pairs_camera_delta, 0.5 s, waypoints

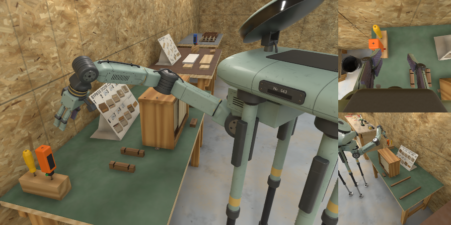R -394 29 898, -48 70 53, 33 -42 85, 65. Base. Camera 731, -2 -89 -45

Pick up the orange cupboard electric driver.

position x=-48 y=+90 z=-33 rotation rx=+1.4 ry=-3.1 rz=+2.0 | base forward=+0 left=+0 turn_left=+0.0
